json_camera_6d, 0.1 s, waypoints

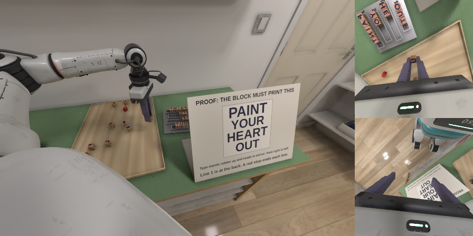R 273 22 104, 0 74 68, -83 -38 41, 128. L -133 -5 556, 0 74 67, -11 67 -74, 19. Base. Head 34 43. Camera 465, 0 -74 -68
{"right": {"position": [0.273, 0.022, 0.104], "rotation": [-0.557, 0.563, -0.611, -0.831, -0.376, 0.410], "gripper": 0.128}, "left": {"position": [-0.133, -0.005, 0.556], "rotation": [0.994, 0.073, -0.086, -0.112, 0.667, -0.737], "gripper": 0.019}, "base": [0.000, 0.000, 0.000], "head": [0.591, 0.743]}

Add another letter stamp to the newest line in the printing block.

{"right": {"position": [0.273, 0.022, 0.105], "rotation": [-0.557, 0.562, -0.612, -0.831, -0.376, 0.410], "gripper": 0.128}, "left": {"position": [-0.126, -0.046, 0.602], "rotation": [0.980, -0.138, 0.142, 0.198, 0.670, -0.716], "gripper": 0.000}, "base": [0.000, 0.000, 0.000], "head": [0.588, 0.742]}
